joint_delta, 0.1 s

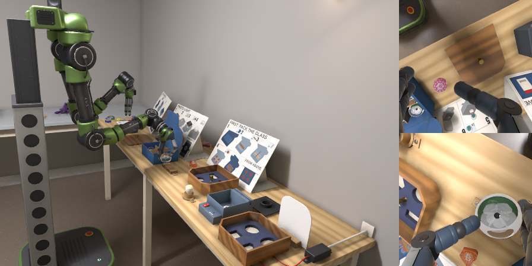R joints -15 1 104 -58 -83 -114, 525 -252 114, 16 -32 -93, -52 78 -36, 48, tips 0 10 134, 12 75 146, -12 75 146. L joints -3 5 129 -44 -101 -139, 480 295 251, 9 15 -98, 50 85 18, 53, tips 0 -5 137, 12 -75 145, -12 -76 145. Torso joints 638. Base. Camera -154 -1625 714, 50 82 -29, 86 -51 6

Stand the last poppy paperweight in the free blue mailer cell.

R417544456467444528485t500512490i500485505m500485504 L500500500501500500501t500500500i500500500m500500500 B500500500
